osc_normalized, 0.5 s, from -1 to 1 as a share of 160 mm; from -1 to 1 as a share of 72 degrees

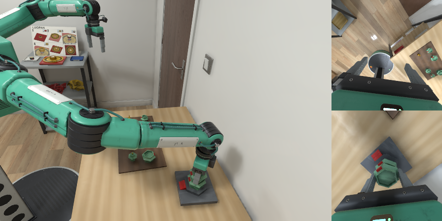R 405 -868 94, 0 0 -100, 97 25 0, 62. L 578 -28 367, 0 0 -100, 0 -100 0, 110. Base. Camera -62 -1004 706, 68 47 -57, 61 -79 7

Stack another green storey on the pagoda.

[0.000, 0.004, -0.043, 0.000, 0.000, 0.000, 0.05, 0.000, 0.000, 0.000, 0.000, 0.000, 0.000, -1.00, 0.000, 0.000, 0.000]
